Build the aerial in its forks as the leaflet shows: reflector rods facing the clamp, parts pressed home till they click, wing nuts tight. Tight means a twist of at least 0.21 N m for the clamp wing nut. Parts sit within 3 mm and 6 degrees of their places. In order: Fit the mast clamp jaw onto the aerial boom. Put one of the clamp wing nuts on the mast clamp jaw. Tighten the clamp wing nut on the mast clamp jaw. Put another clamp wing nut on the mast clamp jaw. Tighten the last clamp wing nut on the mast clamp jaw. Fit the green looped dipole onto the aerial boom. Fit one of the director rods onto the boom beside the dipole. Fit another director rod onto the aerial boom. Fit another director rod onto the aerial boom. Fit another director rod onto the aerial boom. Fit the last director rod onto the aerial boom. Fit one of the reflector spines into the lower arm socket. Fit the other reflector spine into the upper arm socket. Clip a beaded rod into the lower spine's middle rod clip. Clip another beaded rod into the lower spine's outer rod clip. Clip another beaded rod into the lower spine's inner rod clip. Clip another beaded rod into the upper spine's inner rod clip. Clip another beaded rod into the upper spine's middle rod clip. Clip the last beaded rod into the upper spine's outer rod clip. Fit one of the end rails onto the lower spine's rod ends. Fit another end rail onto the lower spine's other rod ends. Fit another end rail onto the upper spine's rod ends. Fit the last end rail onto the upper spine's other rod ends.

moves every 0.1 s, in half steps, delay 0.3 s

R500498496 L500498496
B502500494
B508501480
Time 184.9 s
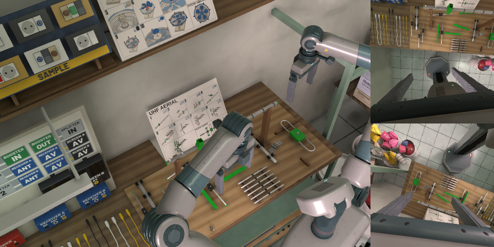C550 R597783524500600500429500430128e672737489 L522773419500600500571500570128e472728354

B516501462
B522501448
B524501443
B522501447
B517500458
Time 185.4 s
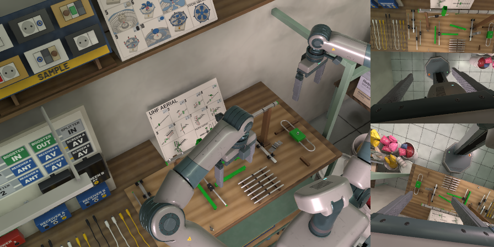C550 R609783526500600500422500437128e679737485 L523773429500600500578500563128e467728371

B509500476
hold
L499498489
hold
hold
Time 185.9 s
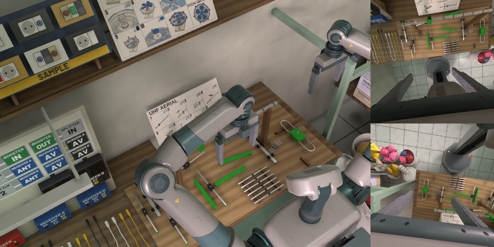C550 R623783530500600500415499447128e688738479 L526773444500600499585500553128e463728391

hold
hold
hold
hold
hold
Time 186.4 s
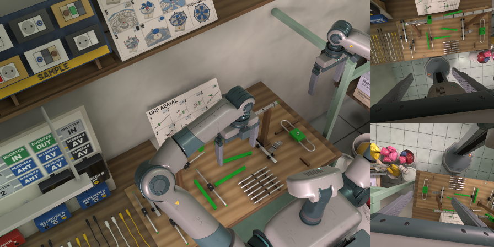C550 R623783529500600500415500447128e688737479 L526773443500600499585500553128e463728391

hold
hold
hold
hold
L494500496
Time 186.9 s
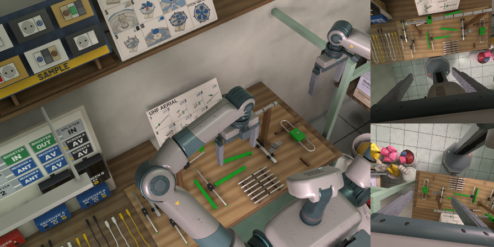C550 R623783529500600500415500447128e688737479 L526773443500600500585500553128e463728391

L483506497
L464514500502500499500
L444524504504500498500
L426532504
L407544502504500498500e437550469
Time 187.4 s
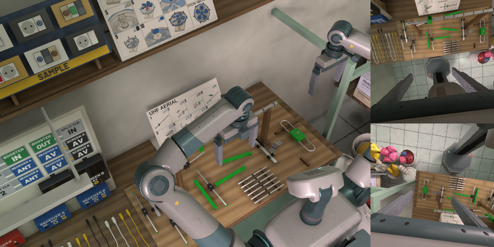C550 R623783529500600500415500447128e688737479 L524774444500600500585500553128e461729391

L394556500504498498500e430560459
L383568494504498500500e424570451
L376578489504498500500e421580446
L370590483e422588439
L370600474
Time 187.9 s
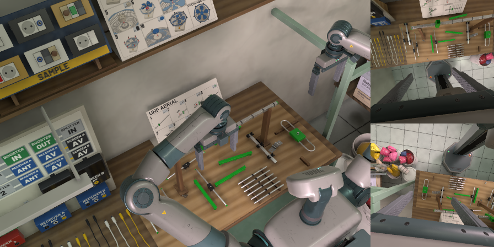C550 R623783529500600500415500447128e688738479 L505784445502600502584497554128e448740384

L374606463
L381610455
L391610448499500503500
L401610442497500504500
L416604440
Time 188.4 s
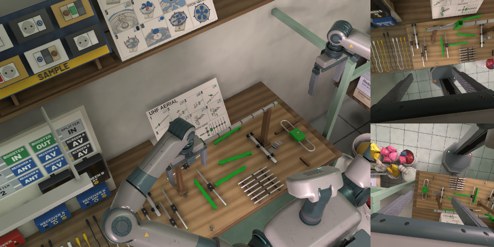C550 R623783529500600500415500447128e688738479 L480803441502600504584496554128e434756372

L429596440496500502500
L443586441496500502500e486560429
L455572447495500503500e492546439
L466558455e495538451
L477542464496502502500
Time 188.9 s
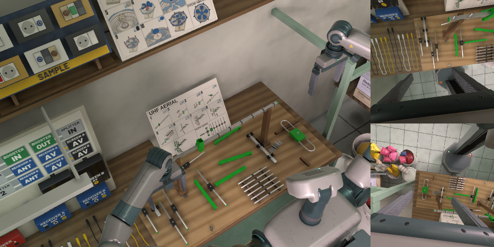C550 R623783529500600500415500447128e688738479 L461826429501600502584498554128e425777354

L486526478
L494512488
hold
hold
hold
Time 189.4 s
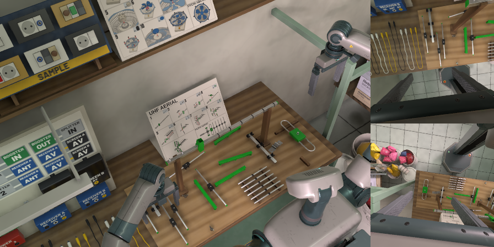C550 R623783529500600500415500447128e688737479 L454836421501600500585500553128e424785344

hold
hold
L503496496
hold
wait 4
R505498497
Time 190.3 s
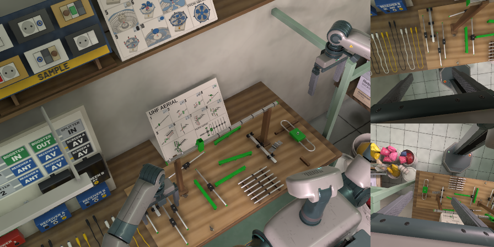C550 R623783529500600500415500447128e688737479 L454836421500600499585500553128e424785343

R510500497500502500500
R517500498501504502500
R521502498501506502500
R528502497501506502500e517506489
R532504497501508502500e520506486
R537506497501510502500e523508484
R541508497500510504500e528514484
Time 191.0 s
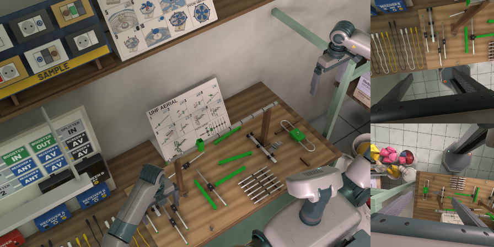C550 R625783529499600500414499449128e690739478 L454836421500600499585500553128e424785343

R544510498500512504500e532518484
R547512496500512504500e536522482
R551516494500514504500e537524481
R553520493498514505500e539528480
R553524493498514505500e541532479
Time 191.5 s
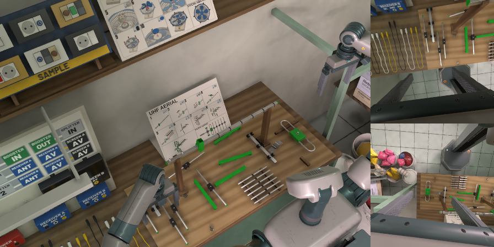C550 R633785529497600500410497456128e696741475 L454836421500600499585500553128e424785343

R555528493497514508500e541536479
R554532491497514508500e544540480
R552536492497516508500e542544481
R548540489495514507500e541548484
R544546489495514507500e540552486
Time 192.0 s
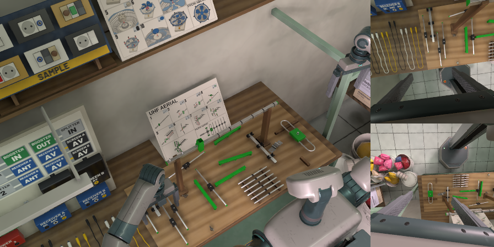C550 R645791528491600500406491466128e707750469 L454836421500600499585500553128e424785343

R539550489494512510500e539556489
R535554489494512510500e538560492
R528556488494510510500e536564495
R521558489494508510500
R512560489491508509500
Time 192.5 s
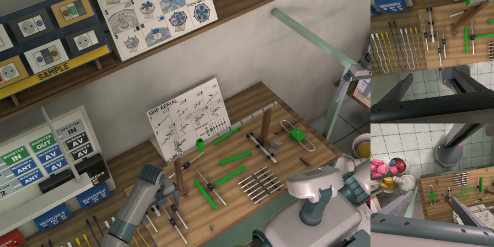C550 R654800526484599498404484475128e715759466 L454836421500600499585500553128e424785343

R505564488491506509500e522570509
R496564488491504509500e518572513
R488564490491502509500e514576520
R479562490491500509500e508572525
R471558492493498508500e504572529
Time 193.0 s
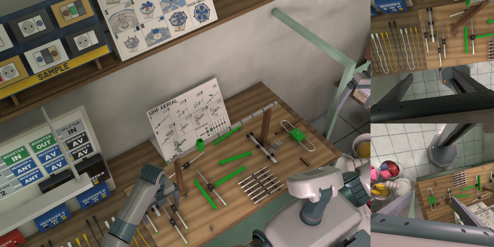C550 R657813524476597494405476482128e722774465 L454836421500600499585500553128e424785343

R462556492493496508500e498568535
R455552491494494505500e493568539 L501500497
R451550491494492505500e487564545
R446546491496490504500e481558548
R442540491496490502500e477552552
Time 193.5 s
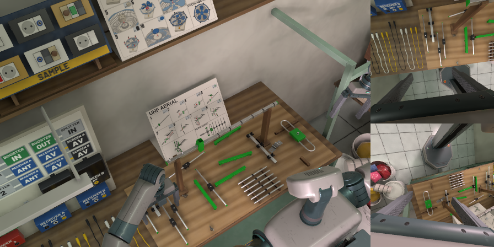C550 R652826523470595488407468483128e724789469 L454836421500600499585500553128e424785343

R439534491498490501500e473544554
R436530490498488501500e470536556
R436524490500488500500
R436520490501486497500
R438516489501486497500
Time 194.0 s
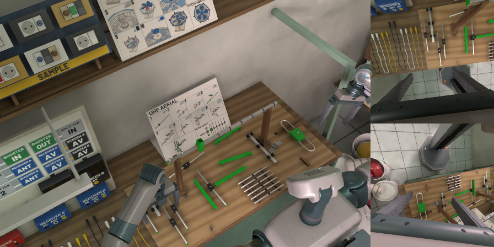C550 R640836522469594483409466478128e721801479 L454836421500600499585500553128e424785344

R438514489503486496500e459510552 Le501500502
R443510489504486496500e459502548
R444504488505486493500e456490547
R444502486507486492500e455486548
R452500489507488492500e456482542
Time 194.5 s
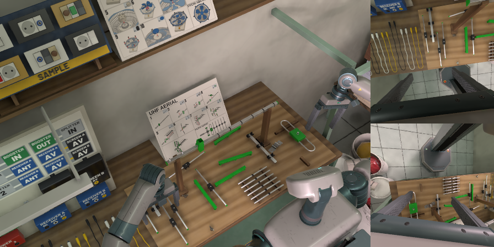C550 R626840520473594480411468468128e712806491 L454836421500600499585500553128e424785344

R456498489509490491500e461478538
R461496490509490491500e462474535
R466494490509490491500e463472532
R470494490509490491500e467472528
R474492493511492490500e466468526
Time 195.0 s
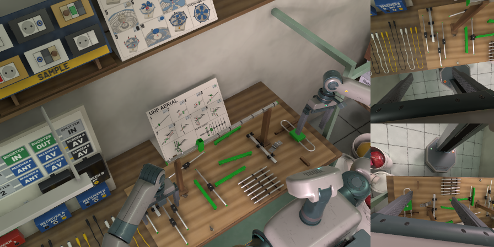C550 R615841518481597484412476459128e703802501 L454836421500600499585500553128e424785343

R478490493511492490500e467468523
R481490494511494490500e470466520
R486492494509494491500e472466516
R487492496509496491500e476468514
R489490496509496491500e475466513
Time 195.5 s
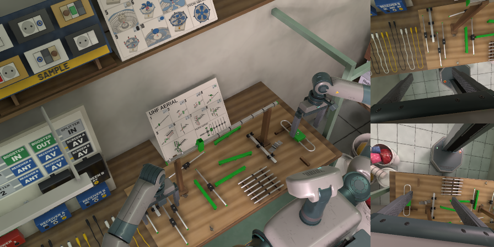C550 R609839517490599490414486452128e696795506 L454836421500600499585500553128e424785343

R492490497510496493500e478468509
R494490496508496494500e481472507
R496492497506498495500e485476505
R498494496506498495500e487478505
R499494498504498496500
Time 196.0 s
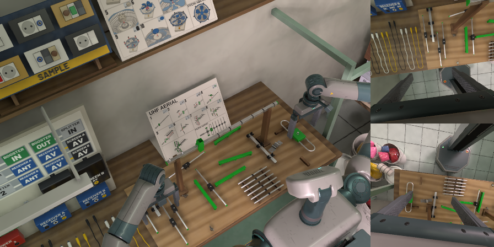C550 R607838517496600496415494448128e692789508 L454836421500600499585500553128e424785343

R499494498504498496500
hold
R501496497
R501498497502500499500
hold
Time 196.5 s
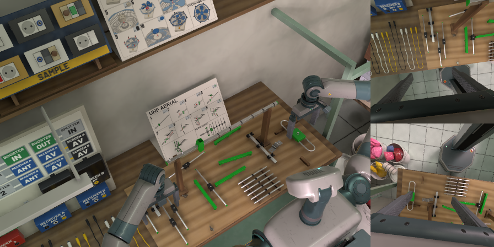C550 R606837517499600499415499447128e690786509 L454836421500600499585500553128e424785343

hold
hold
hold
R501498497
R503496496
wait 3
